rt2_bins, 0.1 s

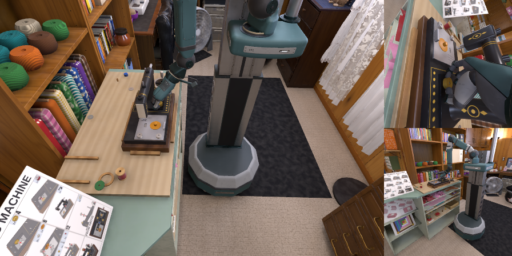R 246 -408 954, -22 -27 -94, 76 -64 1, 7, tips 8 32 107, 25 63 108, 6 45 69. Base. Camera 954 -257 1606, -66 0 -75, -2 100 2

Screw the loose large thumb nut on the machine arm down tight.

0 128 128 128 128 128 128 254 128 128 128 128 128 128 128 128 128 128 128 128
